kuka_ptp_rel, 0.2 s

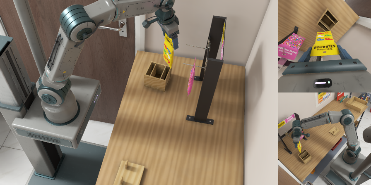R joints -1 19 47 91 -17 63 11, 482 319 297, 18 14 -97, -63 77 0, 85. Torso joints 521. Base. Camera 612 -734 1256, -15 60 -78, 97 25 0

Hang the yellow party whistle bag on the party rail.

PTP_REL {A1 -3.57, A2 0.37, A3 -3.53, A4 -2.43, A5 -1.78, A6 2.08, A7 11.91}
GRIP(80.8)
